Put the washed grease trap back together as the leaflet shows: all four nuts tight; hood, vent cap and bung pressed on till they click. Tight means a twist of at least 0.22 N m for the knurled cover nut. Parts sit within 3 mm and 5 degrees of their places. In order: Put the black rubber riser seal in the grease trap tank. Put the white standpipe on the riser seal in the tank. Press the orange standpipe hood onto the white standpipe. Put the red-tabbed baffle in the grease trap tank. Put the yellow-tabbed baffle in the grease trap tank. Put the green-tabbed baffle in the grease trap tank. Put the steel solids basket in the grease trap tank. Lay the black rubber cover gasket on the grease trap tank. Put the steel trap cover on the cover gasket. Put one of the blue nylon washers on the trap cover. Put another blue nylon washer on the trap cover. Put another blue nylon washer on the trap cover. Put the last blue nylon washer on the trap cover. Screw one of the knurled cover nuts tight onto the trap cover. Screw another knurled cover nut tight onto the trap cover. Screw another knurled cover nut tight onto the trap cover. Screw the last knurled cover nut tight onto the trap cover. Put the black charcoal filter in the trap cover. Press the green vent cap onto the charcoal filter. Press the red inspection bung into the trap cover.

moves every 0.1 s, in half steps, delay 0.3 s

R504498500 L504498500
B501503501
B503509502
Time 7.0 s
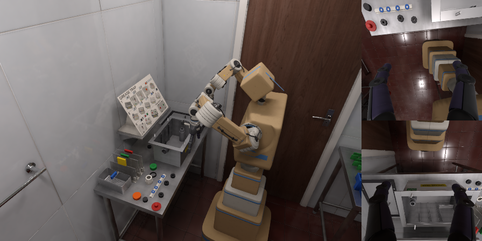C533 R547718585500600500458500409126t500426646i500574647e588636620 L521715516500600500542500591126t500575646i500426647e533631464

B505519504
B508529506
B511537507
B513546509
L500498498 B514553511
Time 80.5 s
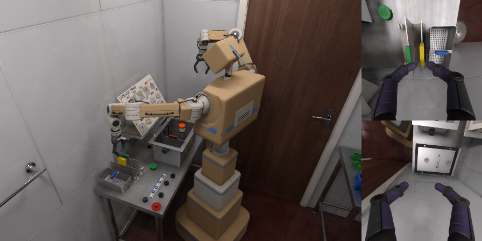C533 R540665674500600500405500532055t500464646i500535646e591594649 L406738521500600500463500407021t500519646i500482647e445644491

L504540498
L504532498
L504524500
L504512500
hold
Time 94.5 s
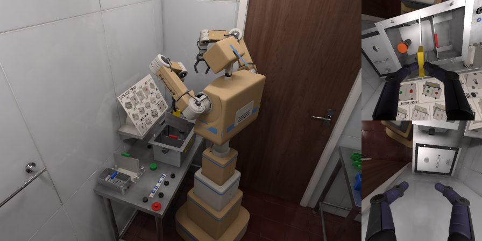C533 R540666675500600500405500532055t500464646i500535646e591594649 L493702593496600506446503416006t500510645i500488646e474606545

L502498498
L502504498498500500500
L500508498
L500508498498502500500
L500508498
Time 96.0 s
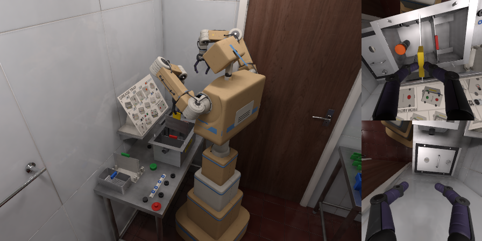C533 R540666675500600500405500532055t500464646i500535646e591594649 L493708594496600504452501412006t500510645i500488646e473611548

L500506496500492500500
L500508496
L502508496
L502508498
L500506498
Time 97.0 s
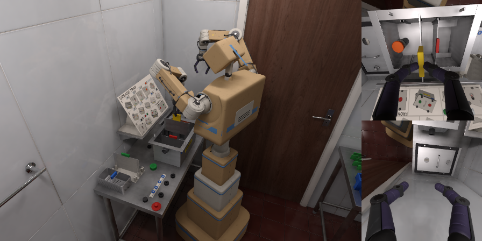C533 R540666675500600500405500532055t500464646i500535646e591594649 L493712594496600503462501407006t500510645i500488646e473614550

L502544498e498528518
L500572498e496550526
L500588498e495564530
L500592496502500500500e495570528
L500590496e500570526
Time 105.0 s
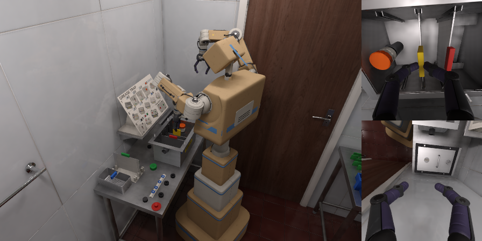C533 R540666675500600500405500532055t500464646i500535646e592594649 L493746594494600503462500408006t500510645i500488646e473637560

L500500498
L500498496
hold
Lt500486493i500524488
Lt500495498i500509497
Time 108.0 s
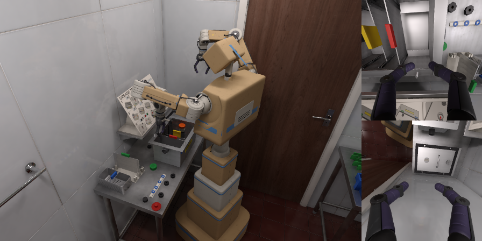C533 R540665674500600500405500532055t500464646i500535646e592594649 L463731560497600503462501407028t500522646i500478646e447632517

L417490438
L413494446498498500500
L408496453
L407500461498500500500
L405504465
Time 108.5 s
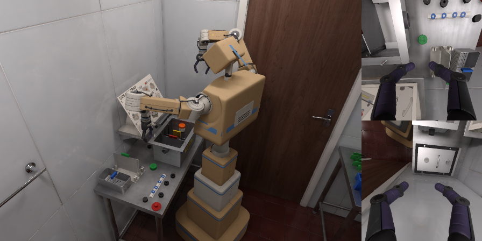C533 R540665674500600500405500532055t500464646i500535646e591594649 L442729542500600501463501407028t500522646i500478646e446634494

L405510467
L410518470e492530519
L420526473
L448532481
L475530492500500502500
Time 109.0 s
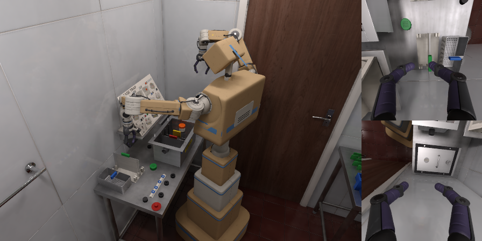C533 R540665674500600500405500532055t500464646i500535646e591594649 L417731533501600501463501407028t500522646i500478646e446638492

L492518499
hold
hold
hold
hold
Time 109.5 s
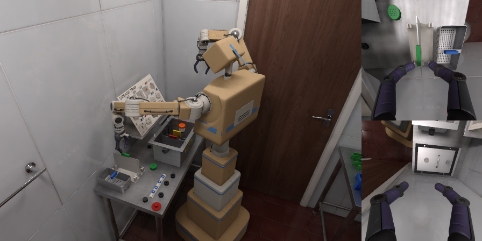C533 R540665674500600500405500532055t500464646i500535646e592594650 L409738530501600501463501407028t500522646i500478646e445643496

hold
L506496503
L508496503
hold
hold
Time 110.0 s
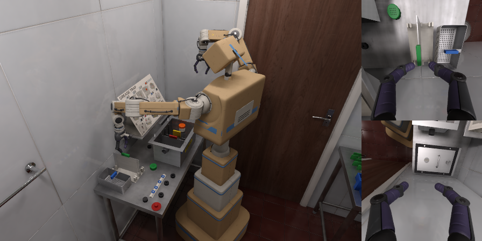C533 R540665674500600500405500532055t500464646i500535646e592594650 L409738530500600501463501407028t500522646i500478646e445643496

L504496500
hold
L506502503
L508520505
L509536507
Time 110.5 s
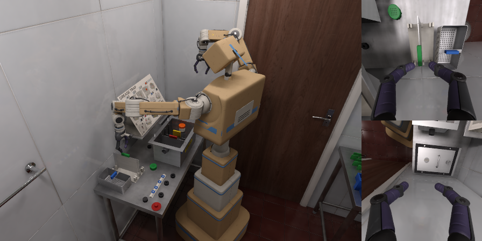C533 R540665674500600500405500532055t500464646i500535646e592594650 L410738531500600501463501407028t500522646i500478646e445643496

L508542505
L506540503e497534516
L506532499e497532512
L504520498
L504508498500500502500
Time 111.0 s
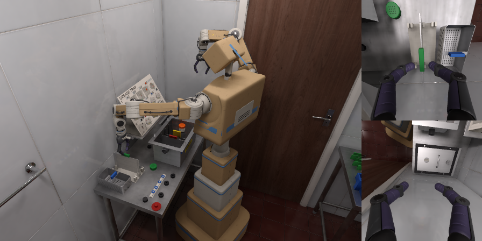C533 R540665674500600500405500532055t500464646i500535646e592594649 L410747532501600500463501407028t500522646i500478646e444648499

hold
L504496500
hold
Lt500495500i500504500
hold
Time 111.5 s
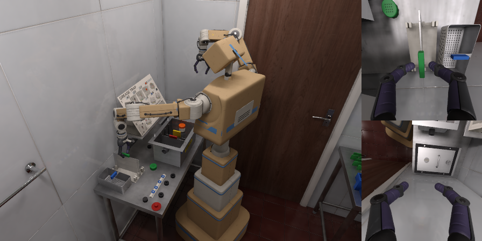C533 R540665674500600500405500532055t500464646i500535646e592594650 L411750532500600500463500407028t500522646i500478646e445651499

hold
Lt500495500i500504500
hold
Lt500495500i500504500
Lt500495500i500504500
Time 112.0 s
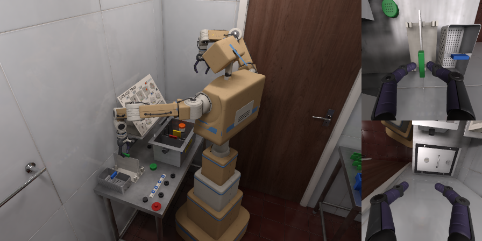C533 R540665674500600500405500532055t500464646i500535646e592594650 L411750532500600500463500407019t500517646i500482646e445651499

Lt500495500
Lt500495500i500504500
Lt500498499i500504499
Lt500490495i500516493
Lt500483490i500526486
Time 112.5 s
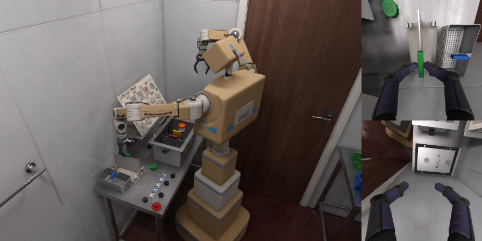C533 R540665674500600500405500532055t500464646i500535646e592594650 L411750532500600500463500407009t500511646i500485647e445651499

Lt500480489i500529484
Li500529484
L504494500
L504490500
L504482500
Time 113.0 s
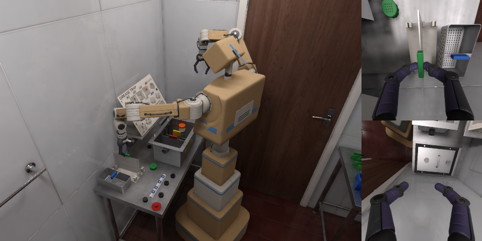C533 R540665674500600500405500532055t500464646i500535646e592594650 L411750532500600500463500407006t500509645i500487646e445651499

L504466500
L504450498
L504440498
L514436499
L538430498
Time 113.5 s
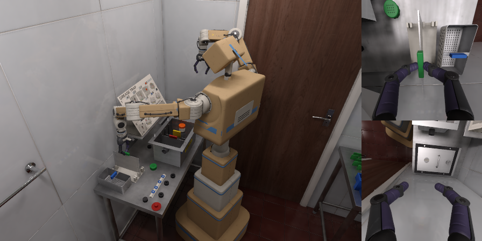C533 R540665674500600500405500532055t500464646i500535646e592594650 L411744532500600500463500407006t500509645i500487646e445648497

L561428496
L581426493e512464457
L591430490498502498500e513462463
L595436491e515460467
L599438493e515460473
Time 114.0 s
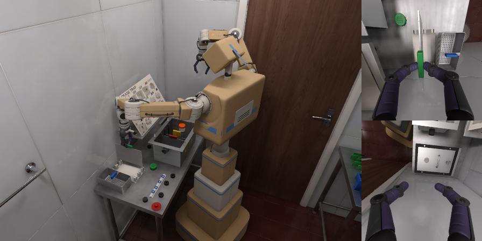C533 R540665674500600500405500532055t500464646i500535646e592594649 L421728531499600501463500407006t500509645i500487646e447639487

L601440497500502496500e516458481
L598442503e514454495
L599446515498502498500e509450513
L596448529498504498500e505448535
L590450545e503448553
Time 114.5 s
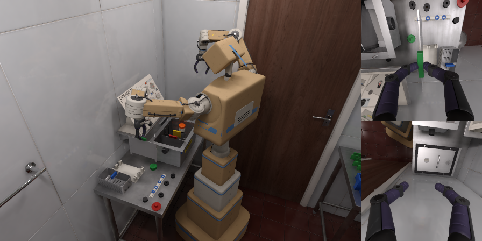C533 R540666674500600500405500532055t500464646i500535646e591594649 L446712530499600501461501408006t500509645i500487646e451629479

L585454558500504496500e505446571
L576460571500506496500e508448587
L569466583500506496500e513452600
L560472594500506496500
L551476599500506498500
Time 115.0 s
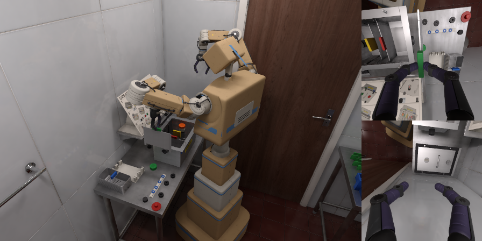C533 R540665674500600500405500532055t500464646i500535646e591594649 L467701542499600501458500409006t500509645i500487646e453615493

L547480601500508498500
L545482601502508498500
L543484598502506498500e537490594
L545484601502506498500e545492595
L545486601504506498500e550496589
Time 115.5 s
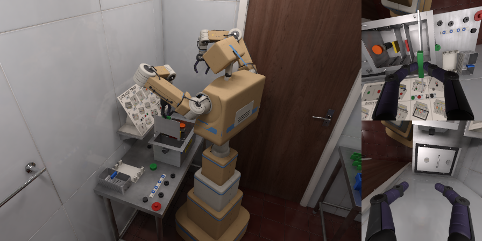C533 R540666675500600500405500532055t500464646i500535646e591594649 L479696568500600500452500412006t500509645i500487646e459608520

L545490599504506500500
L547494597
L550502591502504500500
L550516587502504498500
L542528568502504500500
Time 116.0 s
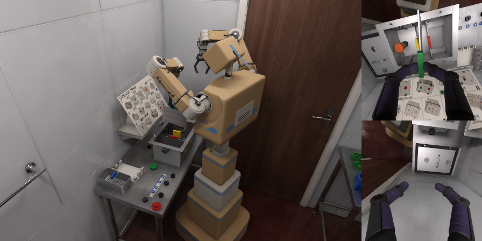C533 R540666675500600500405500532055t500464646i500535646e591594649 L491693594501600500448501414006t500509645i500487646e473607544

L525536538
L511530515504502500500
L502516502
hold
hold
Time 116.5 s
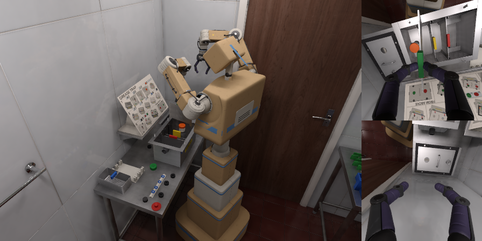C533 R540666675500600500405500532055t500464646i500535646e591594649 L499701610501600501446501416006t500509645i500487646e483614558

L500496496
L500498496
L499502494
L499506494502500498500
L499508494
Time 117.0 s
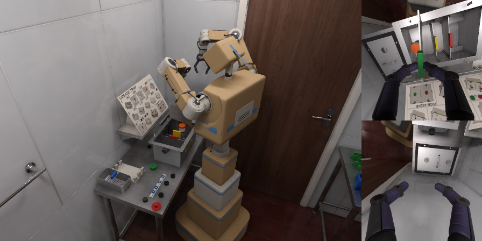C533 R540666675500600500405500532055t500464646i500535646e592594649 L499702610501600501446502416006t500509645i500487646e483614558

L499508494502500498500
L499508494
L499506494
L500506496
L500508496
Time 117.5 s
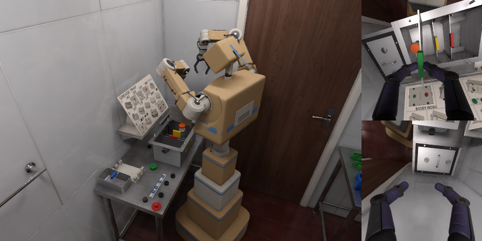C533 R540666675500600500405500532055t500464646i500535646e591594649 L499705609502600503446504416006t500509645i500487646e480616557

L500508496
L500506496502494500500
L500502496502486500500
L501500494500480500500
L501498494500476500500
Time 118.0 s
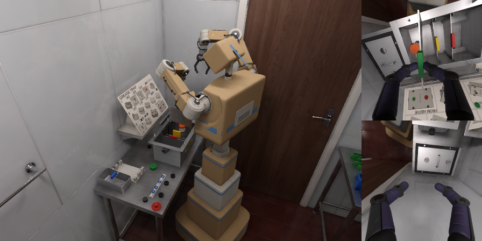C533 R540666675500600500405500532055t500464646i500535646e591594649 L499707609502600503447504415006t500509645i500487646e480618558

L502500496500478500500
L500504496500486500500
L500506496
L500506496
L500508496
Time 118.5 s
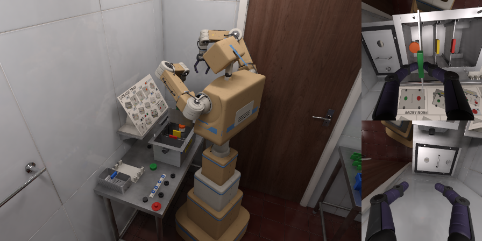C533 R540666675500600500405500532055t500464646i500535646e591594649 L499709609502600503462504407006t500509645i500487646e479620558

L500508496
L500504496
hold
hold
hold
